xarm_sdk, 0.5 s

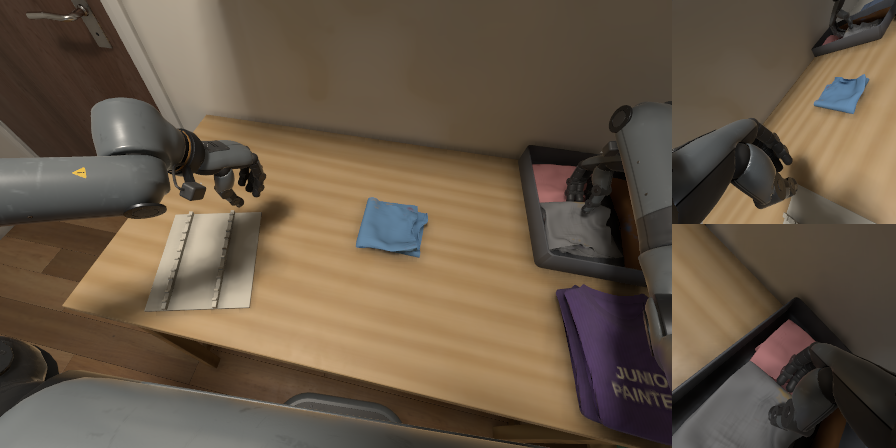R 626 -472 47, -38 -3 -93, 92 4 -38, 30, tips 17 24 123, 26 70 124, 6 70 124, -15 70 122. L 466 226 146, 1 0 -100, -86 50 -1, 18, tips 17 -30 123, 25 -63 124, 6 -64 124, -14 -64 121. Base. Head 8 55. Camera 122 10 580, 57 8 -82, 14 -99 0
right.set_servo_cartesian([626.3, -471.9, 46.9, -157.7, 1.0, 92.6])
right.set_gripper_position(265)
right.move_thumb(16.9, 23.7, 123.5)
right.move_index(25.6, 69.8, 124.5)
right.move_middle(5.6, 70.3, 124.3)
right.move_ring(-14.6, 69.6, 121.5)
left.set_servo_cartesian([465.6, 226.2, 145.9, -179.4, 0.2, -120.2])
left.set_gripper_position(157)
left.move_thumb(16.7, -29.5, 123.2)
left.move_index(25.0, -63.3, 124.4)
left.move_middle(5.6, -64.1, 124.3)
left.move_ring(-14.1, -63.7, 121.1)
base.move(0.0, 0.0, 0.0)
head.move(7.9, 55.1)

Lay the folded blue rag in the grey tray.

right.set_servo_cartesian([634.3, -470.5, 70.1, -162.8, 1.0, 93.3])
right.move_thumb(16.9, 23.2, 123.5)
right.move_index(26.0, 69.9, 124.4)
right.move_middle(5.6, 71.0, 124.5)
right.move_ring(-15.1, 69.7, 121.5)
left.set_servo_cartesian([465.4, 226.3, 146.0, -179.4, 0.2, -120.2])
left.set_gripper_position(155)
left.move_thumb(16.9, -29.1, 123.0)
left.move_index(25.0, -63.7, 124.4)
left.move_middle(5.6, -64.5, 124.1)
left.move_ring(-14.4, -64.1, 121.3)
